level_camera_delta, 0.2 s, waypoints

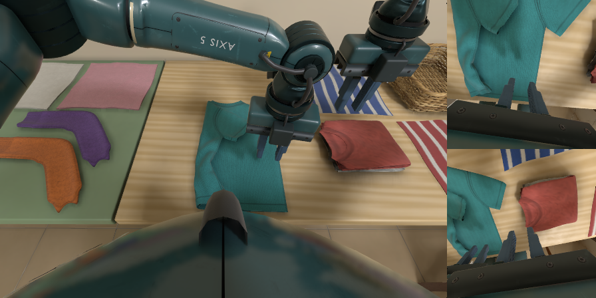R 245 267 321, 0 100 -1, 100 0 -1, 23. L 94 344 260, -3 100 1, 99 3 -17, 27. Base. Head 0 52. Camera 425, 0 79 62, 100 0 0

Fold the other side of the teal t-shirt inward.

R491506514500509501500 L512504463500493501500 B500500500 E501500
